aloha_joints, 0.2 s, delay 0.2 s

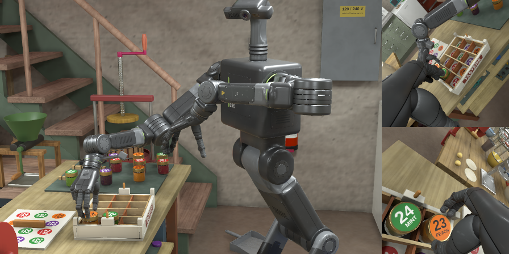R joints 53 6 -41 54 49 -60 -23, 614 -28 84, 0 0 -100, 67 74 0, 51, tips 14 12 124, 24 78 125, 6 78 125, -10 43 56, -22 41 51. L joints 109 65 -104 133 89 -51 15, 347 149 291, 0 0 -100, -57 82 0, 96, tips 15 12 123, 21 -106 124, 4 -106 125, -13 -107 122, -28 -104 102. Torso joints 375. Base. Camera 1011 1564 740, -42 -88 -23, -90 44 -2
[1.901, 1.133, -1.823, 2.318, 1.547, -0.882, 0.260, 1.00, 0.015, 0.012, 0.123, 0.021, -0.106, 0.124, 0.004, -0.106, 0.125, -0.013, -0.107, 0.122, -0.028, -0.104, 0.102, 0.919, 0.111, -0.720, 0.939, 0.849, -1.053, -0.401, 0.53, 0.014, 0.012, 0.124, 0.024, 0.078, 0.125, 0.006, 0.078, 0.125, -0.010, 0.043, 0.056, -0.022, 0.041, 0.051, 0.375, 0.000, 0.000, 0.000]

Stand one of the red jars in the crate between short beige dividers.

[1.902, 1.132, -1.823, 2.319, 1.546, -0.883, 0.263, 1.00, 0.015, 0.012, 0.123, 0.021, -0.106, 0.124, 0.004, -0.106, 0.125, -0.013, -0.107, 0.122, -0.028, -0.104, 0.102, 0.956, 0.222, -0.678, 1.234, 0.843, -1.282, -0.223, 0.69, 0.015, 0.006, 0.124, 0.024, 0.087, 0.125, 0.006, 0.086, 0.125, -0.010, 0.041, 0.062, -0.022, 0.039, 0.056, 0.375, 0.000, 0.000, 0.000]
